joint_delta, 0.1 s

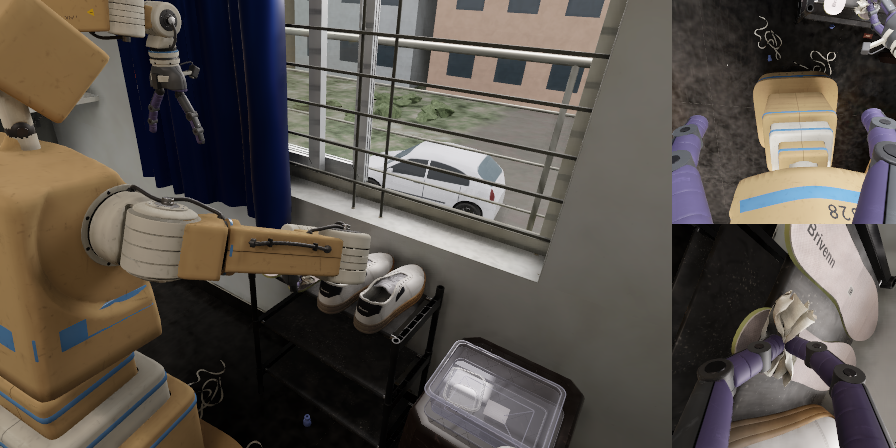R joints 77 40 -99 98 -28 -37 105, 536 -190 558, 60 23 -77, 72 27 64, 0, tips 0 -8 147, 0 8 148. L joints 166 -13 -141 72 -32 81 -81, 405 55 962, 0 0 -100, 0 -100 0, 126, tips 0 75 146, 0 -74 147. Torso joints 247. Base. Camera -280 -716 1268, 78 40 -48, 47 -88 3

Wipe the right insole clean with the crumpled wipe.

R515493485470507527498500t500525485i500463477 L500499500499500501500500 B500500500
